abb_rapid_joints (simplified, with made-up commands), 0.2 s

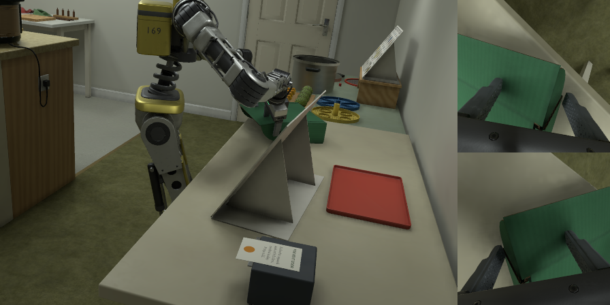R joints 45 51 -71 118 68 -59 -132, 360 -92 67, 9 49 -87, -24 85 46, 86. L joints 15 53 -43 130 52 -66 -121, 330 124 66, 22 -45 -86, 0 89 -47, 86. Torso joints 454. Base. Camera -35 -1641 542, 15 92 -36, 99 -12 10
T_ROB_R: MoveAbsJ [44.9,51.3,-70.7,118.5,67.9,-59.0,-132.4], v10, fine, tool0;
T_ROB_R: g_MoveTo 86.0;
T_ROB_L: MoveAbsJ [14.9,52.8,-43.4,129.9,51.9,-66.4,-120.9], v10, fine, tool0;
T_ROB_L: g_MoveTo 86.4;
Set_torso [454.1];
Set_base [0.0,0.0,0.0];

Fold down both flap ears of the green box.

T_ROB_R: MoveAbsJ [41.8,52.8,-71.2,121.2,58.4,-54.2,-130.1], v80, fine, tool0;
T_ROB_L: MoveAbsJ [11.4,53.9,-44.1,132.0,42.6,-61.9,-120.1], v80, fine, tool0;
T_ROB_L: g_MoveTo 86.1;
